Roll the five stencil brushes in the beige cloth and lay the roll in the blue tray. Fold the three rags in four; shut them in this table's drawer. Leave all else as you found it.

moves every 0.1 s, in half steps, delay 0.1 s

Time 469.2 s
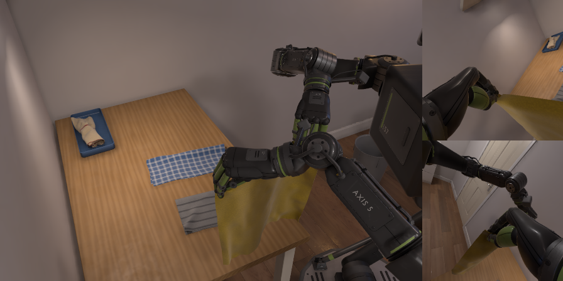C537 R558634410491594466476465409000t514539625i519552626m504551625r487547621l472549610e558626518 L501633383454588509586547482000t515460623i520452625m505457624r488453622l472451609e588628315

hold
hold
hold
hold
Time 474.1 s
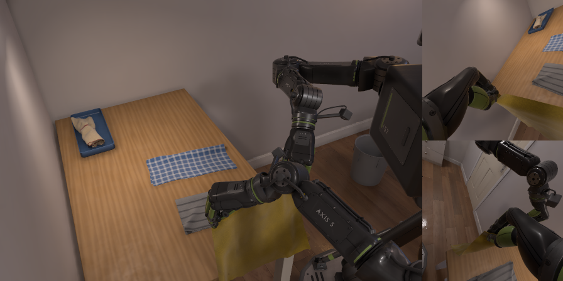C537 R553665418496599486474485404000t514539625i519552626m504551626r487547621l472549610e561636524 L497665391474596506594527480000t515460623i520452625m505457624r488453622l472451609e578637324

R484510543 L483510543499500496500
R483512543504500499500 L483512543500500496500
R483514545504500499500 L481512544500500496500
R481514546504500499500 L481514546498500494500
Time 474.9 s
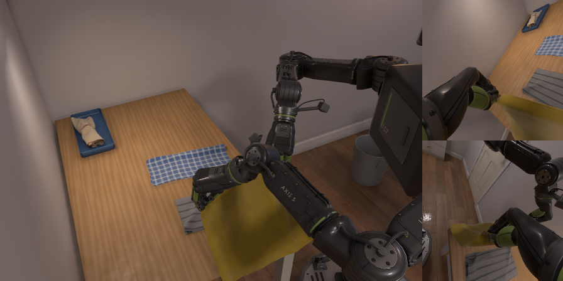C537 R545672436498600491474490404000t514539625i519552626m504551626r487547621l472549610e569639537 L488671409481598504596519480000t515460623i520452625m505457624r488453622l472451609e565640341

R491508527 L491508525501500497500
R495504519 L494504517
R497502510 L497500510
hold
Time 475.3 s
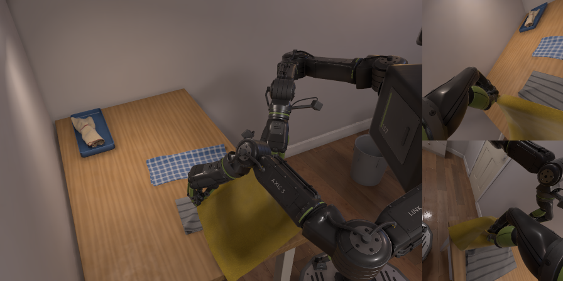C537 R543673441498600491474491404000t514539625i519552626m504551626r487547621l472549610e571639540 L486673414483598504596518480000t515460623i520452625m505457624r488453622l472451609e563639345

hold
hold
hold
hold
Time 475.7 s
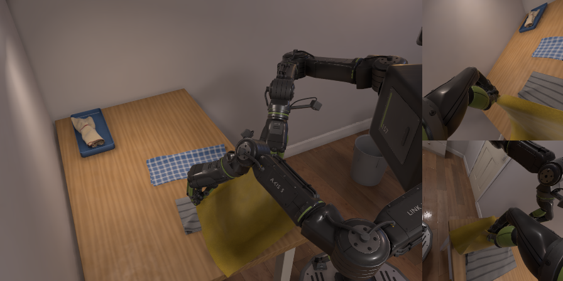C537 R543674441498600491474491404000t514539625i519552626m504551626r487547621l472549610e572639540 L486673414483598504596518480000t515460623i520452625m505457624r488453622l472451609e563639345

hold
R503496497 L501498497
L503498497499500498500
hold
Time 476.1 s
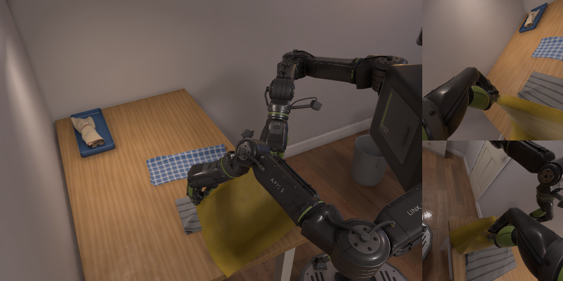C537 R543673441498600491474491404000t514539625i519552626m504551626r487547621l472549610e571639540 L486673414483598504596518480000t515460623i520452625m505457624r488453622l472451609e563639345

R502498499
hold
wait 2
R504486494 L504486494501500502500
R506474489 L507474484501500504500
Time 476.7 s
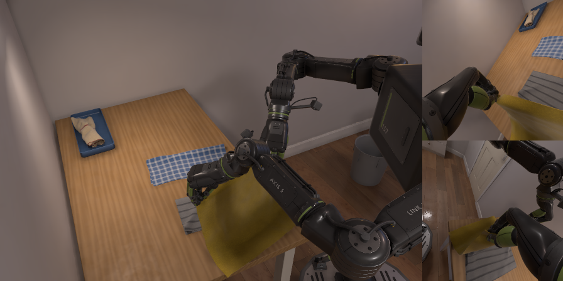C537 R543673440498600491474491404000t514539625i519552626m504551626r487547621l472549610e571639540 L486673414483598504596517480000t515460623i520452625m505457624r488453622l472451609e563639344

R511464483 L510462477500500504500
R513458478502498499500e482476481 L512458472500500504500
R513454473e479470480 L515456466502502506500
R514454471500498500500 L514454464502500506500
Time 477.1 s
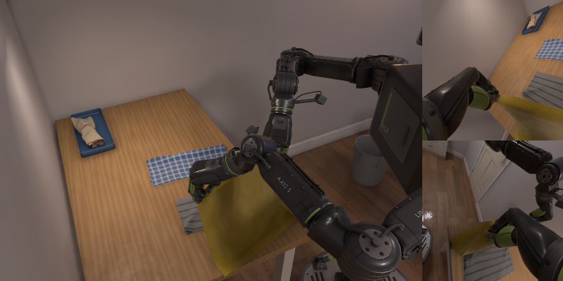C537 R545664436498600492475491403000t514539625i519552626m504551626r487547621l472549610e567634536 L488664408479598505596521479000t515460623i520452625m505457624r488453622l472451609e566636339

R516454470500498500500 L516454464500500504500e517480472
R518452469500498500500 L516454464500500506500e519476471
R516460470500498500500 L515462462500500506500
R517468467 L515470462501500504500
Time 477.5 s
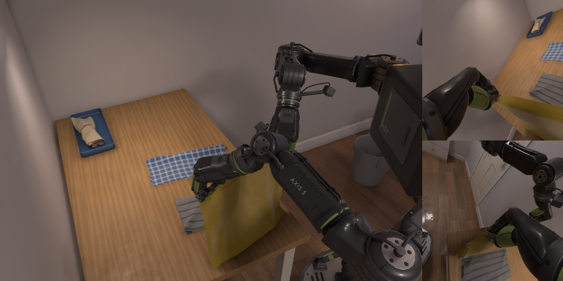C537 R547656430498600492477492403000t514539625i519552626m504551626r487547621l472549610e564629531 L490656401476597505595525480000t515460623i520452625m505457624r488453622l472451609e569633333

R517468466498498501500 L516468464502500506500
R518472465 L516474464500500506500
R520474464498498501500 L515476462500500506500
R521474462496498501500 L515476462
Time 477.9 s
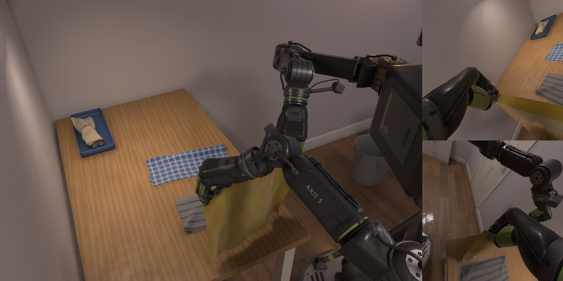C537 R551650422498600491478491403000t514539625i519552626m504551626r487547621l472550610e560625525 L493651393472596506594529480000t515460623i520452625m505457624r488453622l472451609e574632327

R523476459 L516478459501500504500
R522478457496498501500 L517480461500502506500
R524482456496498501500 L517484461500502506500
R524486456494498500500 L517488461500500504500
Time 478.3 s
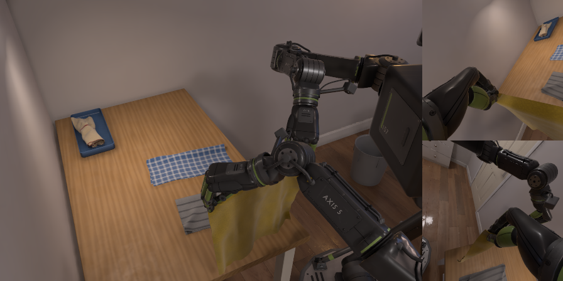C537 R555645412498599489480489403000t514539625i519552626m504551626r487547621l472550610e557621514 L496646383468594507592533480000t515460623i520452625m505457624r488453622l472451609e583631319

R524492456 L517492461501500504500
R524496456494500502500 L520496462501500504500
R527498453494498502500 L521498460500500504500
R528498450 L520498458500500504500
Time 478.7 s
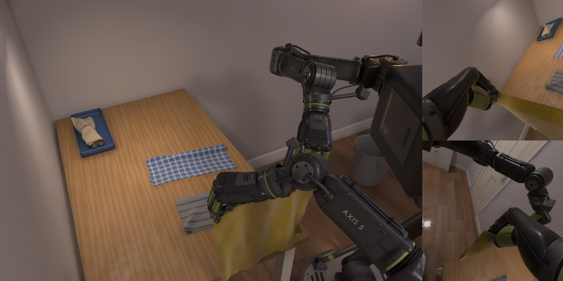C537 R559645403497599486481486403000t514539625i519552626m504551626r487547621l472550610e555621508 L500645375465593508591535480000t515460623i520452625m505457624r488453622l472451609e589631315

R524498456496498501500 L518498463500500504500e539494478
R519498467 L515498473
R511500485496500501500
L504500500
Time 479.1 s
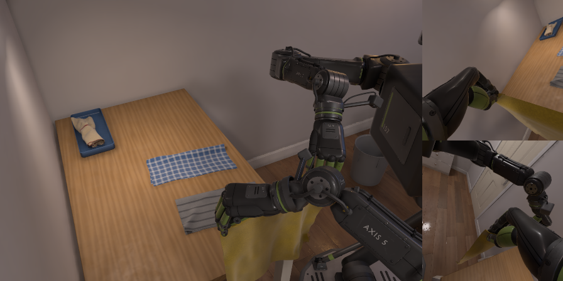C537 R564645394497599484483483403000t514539625i519552626m504551626r487547621l472550610e553620498 L503645368463593508591538481000t515460623i520452625m505457624r488453622l472451609e597630310

L501498504
hold
hold
hold
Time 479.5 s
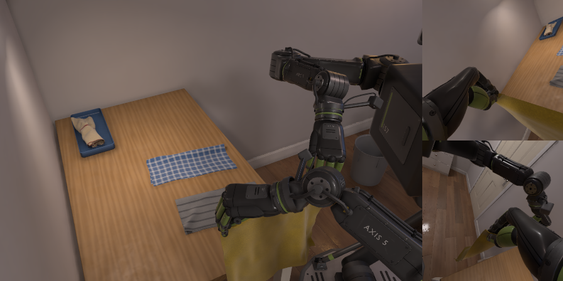C537 R564645394497599483483483403000t514539625i519552626m504551626r487547621l472550610e553620499 L503646368463593508591538480000t515460623i520452625m505457624r488453622l472451609e597630310

hold
hold
hold
hold
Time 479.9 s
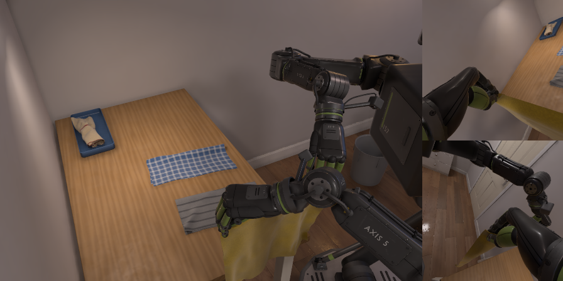C537 R564645394497599483483483403000t514539625i519552626m504551626r487547621l472550610e553620499 L503646368463593508591538480000t515460623i520452625m505457624r488453622l472451609e598630310

hold
hold
hold
hold
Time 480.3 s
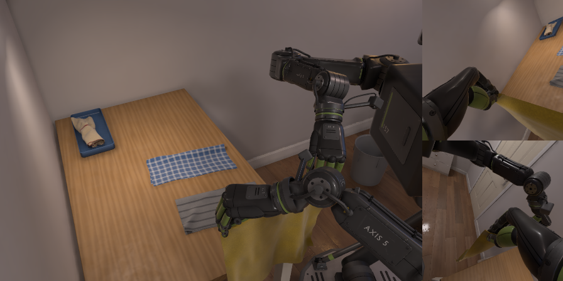C537 R564645394497599483483483403000t514539625i519552626m504551626r487547621l472550610e553620499 L503646368463593508591538480000t515460623i520452625m505457624r488453622l472451609e598630310

hold
hold
hold
hold
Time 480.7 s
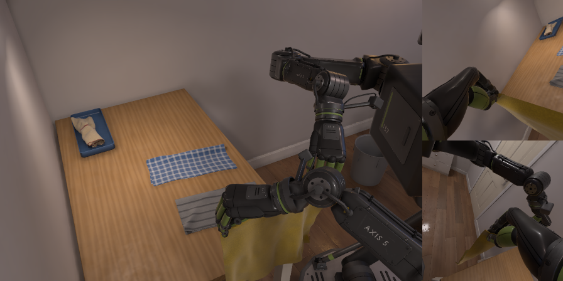C537 R564645394497599483483483403000t514539625i519552626m504551626r487547621l472550610e553620499 L503646368463593508591538480000t515460623i520452625m505457624r488453622l472451609e597630310

hold
hold
hold
hold
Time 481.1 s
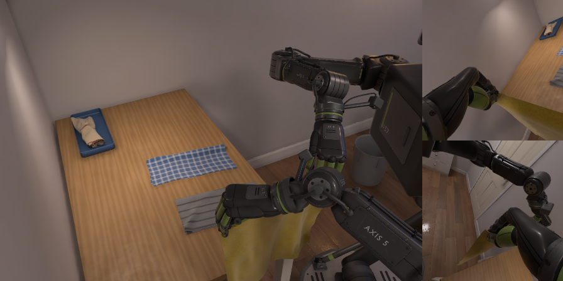C537 R564645394497599483483483403000t514539625i519552626m504551626r487547621l472550610e553620499 L503646368463593508591538480000t515460623i520452625m505457624r488453622l472451609e597630310

hold
hold
hold
hold
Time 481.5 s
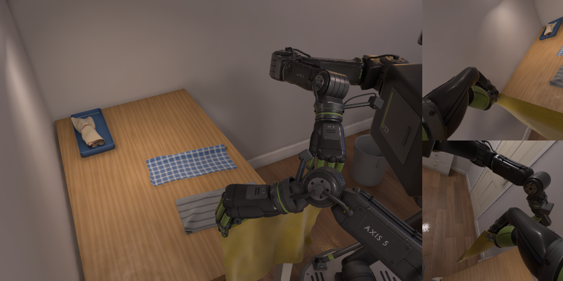C537 R564645394497599483483483403000t514539625i519552626m504551626r487547621l472550610e553620499 L503646368463593508591538480000t515460623i520452625m505457624r488453622l472451609e597630310

hold
hold
hold
hold
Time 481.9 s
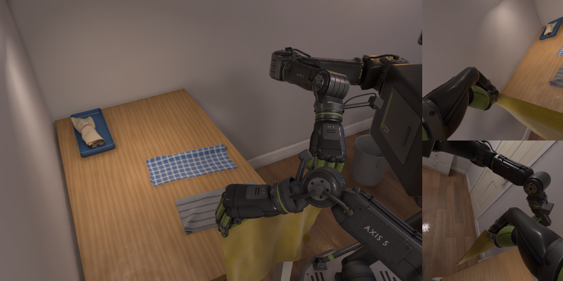C537 R564645394497599483483483403000t514539625i519552626m504551626r487547621l472550610e553620499 L503646368463593508591538480000t515460623i520452625m505457624r488453622l472451609e598630310

hold
hold
hold
hold
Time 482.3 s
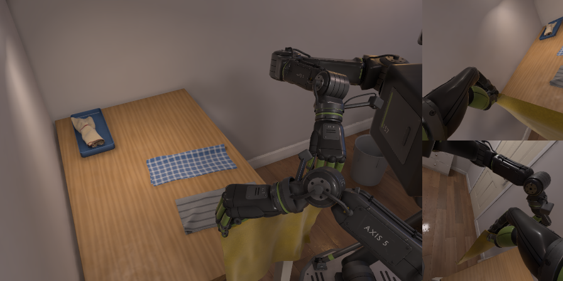C537 R564645394497599483483483403000t514539625i519552626m504551626r487547621l472550610e553620499 L503646368463593508591538480000t515460623i520452625m505457624r488453622l472451609e598630310

hold
hold
hold
hold
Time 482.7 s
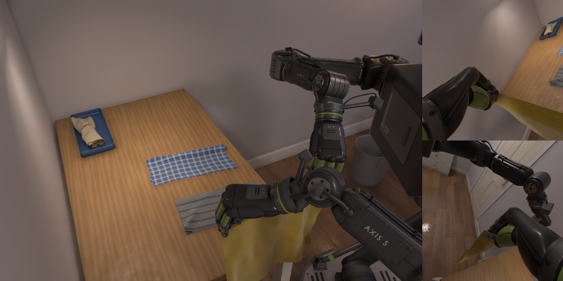C537 R564645394497599483483483403000t514539625i519552626m504551626r487547621l472550610e553620499 L503646368463593508591538480000t515460623i520452625m505457624r488453622l472451609e597630310

hold
hold
R503508501 L501504502
R501520502 L501512502
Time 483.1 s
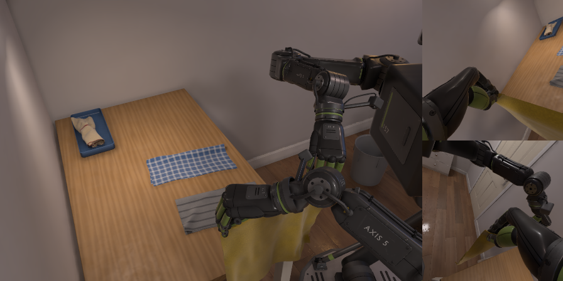C537 R564645394497599483483483403000t514539625i519552626m504551626r487547621l472550610e553620499 L503646368463593508591538480000t515460623i520452625m505457624r488453622l472451609e598631310

R501530502 L499518503
R499536503 L498520505502500499500
R499540503 L498522505501500497500
R497542503 L498524505
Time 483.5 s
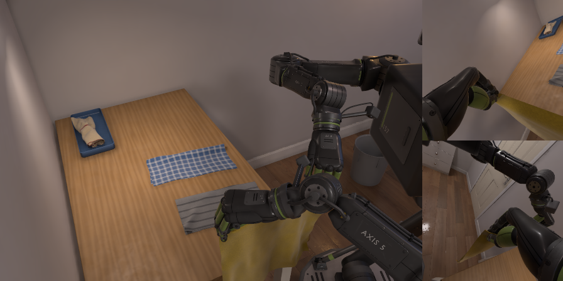C537 R563652394497599483483483403000t514539625i519552626m504551626r487547621l472550610e553624499 L502650368464593508591537481000t515460623i520452625m505457624r488453622l472451609e598632310

R500542504 L498524507499500498500
R500538504 L498524507499500498500
R500534504e501518504 L498522507499500498500
R500528504e501514504 L497520510499500498500
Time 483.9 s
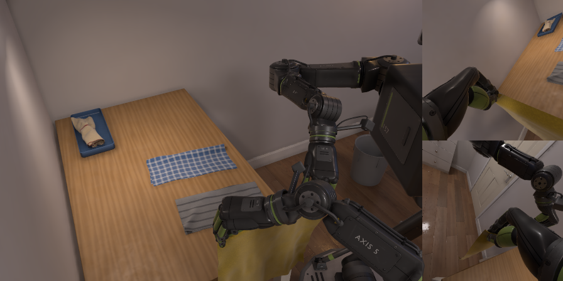C537 R562662394497599483483483403000t514539625i519552626m504551626r487547621l472549610e554631501 L501657369466594508592535481000t515460623i520452625m505457624r488453622l472451609e597634310

R498522507e501512508 L496516512499500498500
R498516511 L497514514499500498500
R496514517 L495510519499500496500
R494512522 L492508523
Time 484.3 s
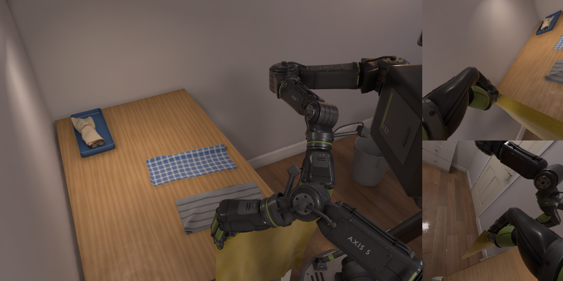C537 R562666395497598483483483403000t514539625i519552626m504551626r487547621l472549610e554632502 L500660371467594508592534480000t515460623i520452625m505457624r488453622l472451609e595635311

R491510527502502499500 L488508528499500496500e475502514
R489510532 L487510533e471498518
R488508535 L486508536499500498500e469504521
R485508538502500499500 L485508538499500496500
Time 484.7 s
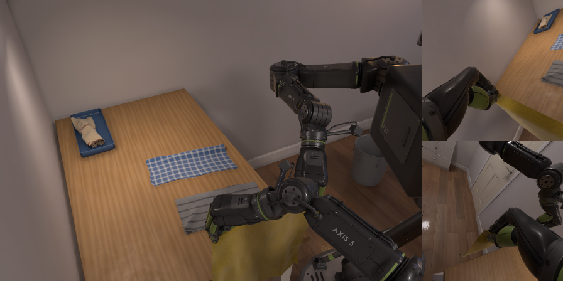C537 R559669401497599484482484403000t514539625i519552626m504551626r487547621l472549610e555634507 L497662377469595507593531480000t515460623i520452625m505457624r488453622l472451609e590636315

R485506538 L484506541499500496500
R485508538502502499500 L483508539499500496500
R485508538 L485508538499500496500
R487508537502500499500 L485508538499500496500
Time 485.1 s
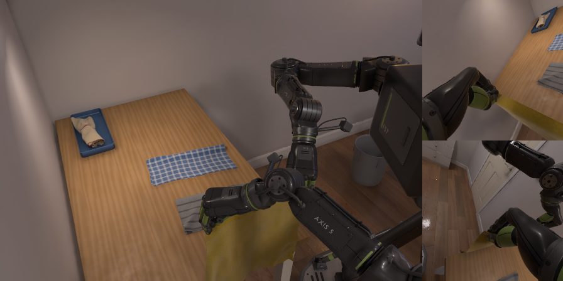C537 R555671410497599485481485403000t514539625i519552626m504551626r487547621l472549610e558635517 L493665386473596506594528480000t515460623i520452625m505457624r488453622l472451609e580638322

R489508537504500499500 L486508536499500496500
R488508535 L486508536
R488510535503502501500 L486508536500500496500
R487512537503504501500 L485512538
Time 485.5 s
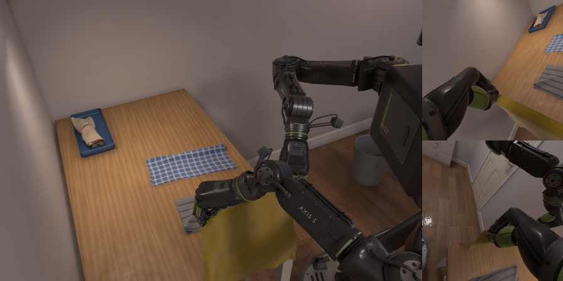C537 R552673416498599487481487403000t514539625i519552626m504551626r487547621l472549610e560636521 L490667393475597505594526480000t515460623i520452625m505457624r488453622l472451609e576639326

R485512538 L483512539499500496500
R485512538504502499500 L484512541498500494500
R485510538504502499500 L485508538
R486510536504502499500 L486510536499500496500
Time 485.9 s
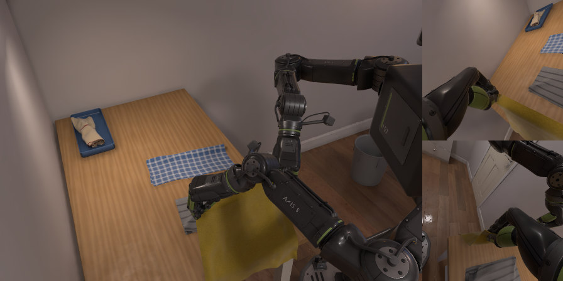C537 R548676425498599489479489403000t514539625i519552626m504551626r487547621l472549610e564637529 L486671402479598505596521479000t515460623i520452625m505457624r488453622l472451609e568640336

R488510530503502501500 L487510533499500496500e478496532
R491508527503502501500 L488508530500500496500
R494506522502502499500 L492504523
R496504517502502499500 L495504515499500498500
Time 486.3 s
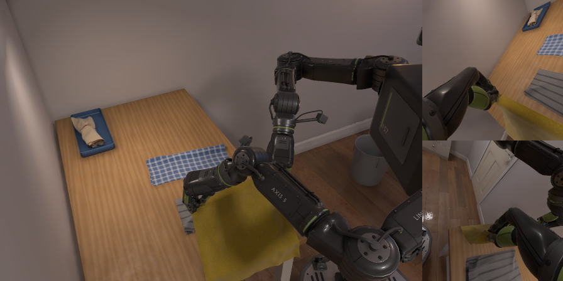C537 R545679431498600491478491403000t514539625i519552626m504551626r487547621l472549610e566638533 L483673408482598504596518479000t515460623i520452625m505457624r488453622l472451609e565639342

R499500509 L498502507
hold
R502498499
hold
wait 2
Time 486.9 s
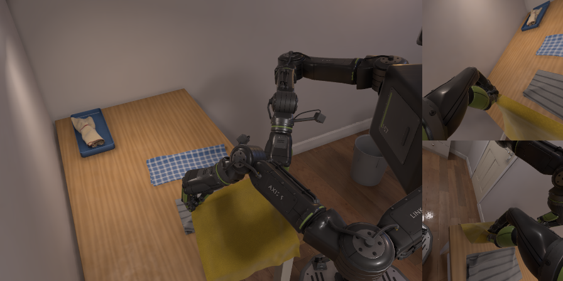C537 R545679432498600491477491403000t514539625i519552626m504551626r487547621l472549610e567638534 L483673409483598504596518479000t515460623i520452625m505457624r488453622l472451609e564640343

hold
R500498506 L500496504
R498496511502500499500 L498498507
R495496515e504488511 L496498512499500498500
R494496517e506492510 L495498515
R493496520503500501500e507496512 L496496517499500498500
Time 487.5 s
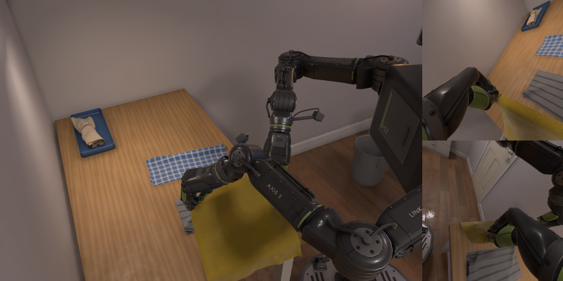C537 R544679434499600492477492403000t514539625i519552626m504551626r487547621l472549610e568636536 L482673411484599504596517479000t515460623i520452625m505457624r488453622l472451609e563639345

R492496523 L496496517499500498500
R492496523502500499500 L494498517
R494496522502500499500 L494496517499500498500
R493496520 L495498515
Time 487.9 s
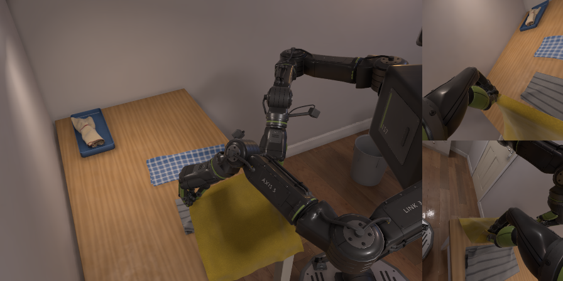C537 R542678438499600493478493403000t514539625i519552626m504551626r487547621l472549610e569636538 L481673414485599503597516479000t515460623i520452625m505457624r488453622l472451609e561639348

R494496517502500499500 L496498512499500498500
R496498512 L497498510
R499498509503502501500 L498498507
R500498506
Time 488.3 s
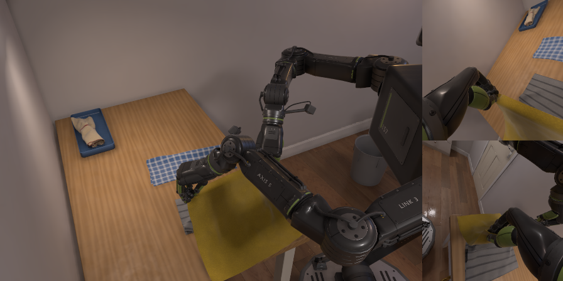C537 R540678442499600495478494403000t514539625i519552626m504551626r487547621l472549610e570635540 L479673417486599503597514479000t515460623i520452625m505457624r488453622l472451609e559639352

R501496502500500500500
hold
L502498499
hold
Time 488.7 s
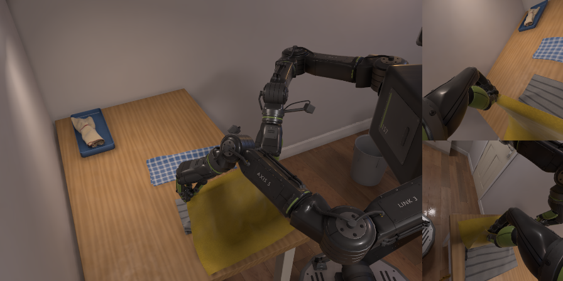C537 R540678443499600495478495403000t514539625i519552626m504551626r487547621l472549610e571635540 L479673417486599503597514479000t515460623i520452625m505457624r488453622l472451609e559639352

hold
hold
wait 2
R501508502 L504508499500498500500
R500516506502500499500 L503518497499498498500
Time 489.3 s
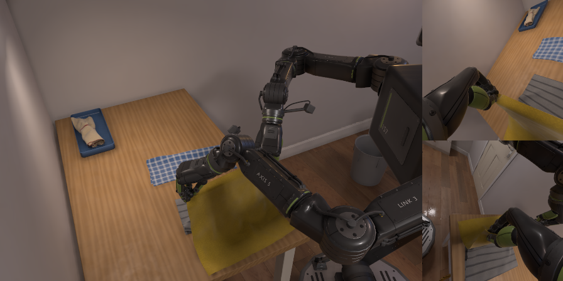C537 R540678443499600495478495403000t514539625i519552626m504551626r487547621l472549610e571635540 L479673418486599503597514480000t515460623i520452625m505457624r488453622l472451609e559639352

R499524509 L503526497499496498500
R500528506503500501500 L503528497501494497500
R500532506504500500500 L505532496500492496500
R500532506 L504534494499492496500
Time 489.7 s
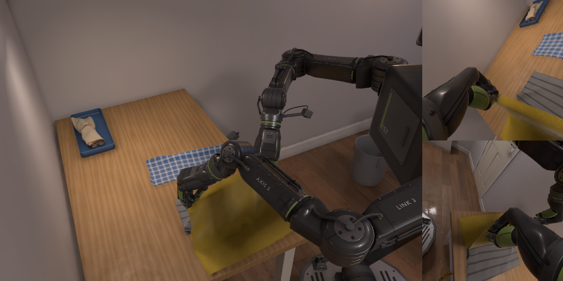C537 R539684444499600497478496403000t514539625i519552626m504551626r487547621l472549610e571638540 L480680417488599503598512483000t515460623i520452625m505457624r488453622l472451609e560641353

R500532504504502499500 L503534492499492496500
R501530504504502500500 L505532492499492498500e500508504
R503526501504500500500 L505528492501492497500
R504522499504500500500 L507524491500492496500
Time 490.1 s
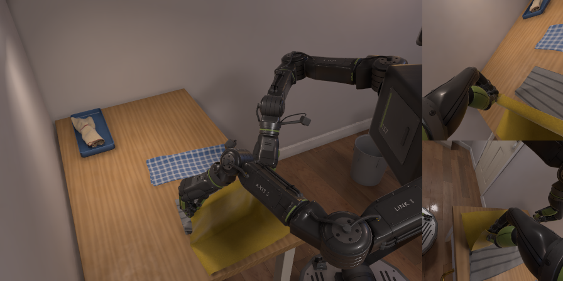C537 R539691446500600500477500403000t514539625i519552626m504551626r487547622l472550610e571641539 L480688415491600501599509490000t515460623i520452625m505457624r488453622l472451609e560644353

R506518493504502500500 L508520486500490496500
R508516488504502500500 L509518484502490495500
R511516483507502502500 L510518477504490494500
R514516480507502502500e483496479 L513516473507490495500
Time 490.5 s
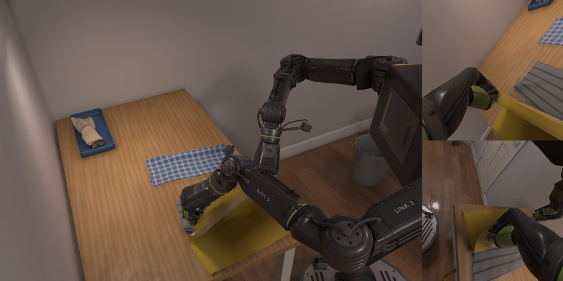C537 R539695444500600503477503403000t514539625i519552626m504551626r487547622l472550610e570642538 L482692413494600502600506496000t515460623i520452625m505457623r488453622l472451609e561646353

R516514475507502502500e482498475 L514514471509490494500
R513512473509504501500 L514514471509488494500
R515514473509504501500 L514516471509488494500
R514514475508502503500 L513518473507488497500
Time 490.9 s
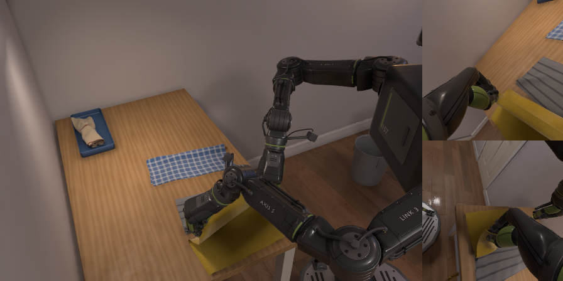C537 R542699438499600510475509404000t514539625i519552626m504551626r487547622l472549610e565642531 L485697406498600509600501506000t515460623i520452625m505457623r488453622l472451609e564649347

R515516477508500503500 L511518474508488499500
R514516480505500502500 L513518478506488500500
R512516480507502502500 L513520478506486500500
R511518483507502502500 L512522480507486502500
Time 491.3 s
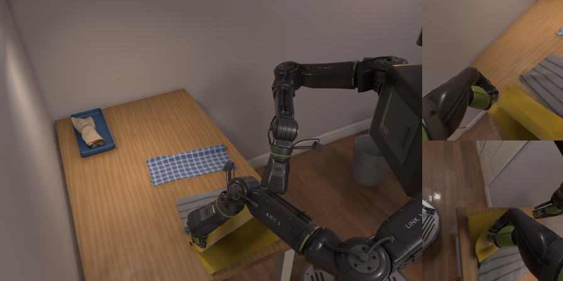C537 R545703434498599514474513404000t514539625i519552626m504551626r487547622l472549610e563644526 L487700402498599513599500514000t515460623i520452625m505458623r488453622l472451609e567652344

R511518483507500502500 L510522481507484502500
R511518483507500502500 L511522483505484502500
R511520483506500500500 L511522483505484502500
R509522486504500500500 L511526485505486502500e512510491
